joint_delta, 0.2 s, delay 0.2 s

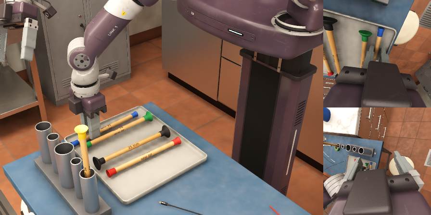R joints 12 41 19 70 55 39 -69, 642 -192 1095, 45 43 -78, 36 -89 -28, 94. L joints -29 74 9 54 0 43 32, 522 -69 886, 0 0 -100, 5 -100 0, 20. Torso joints 829. Base. Camera 922 736 1554, -51 -65 -56, -78 62 -1

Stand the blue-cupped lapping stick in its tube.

L502510501494500496494500 B500500500
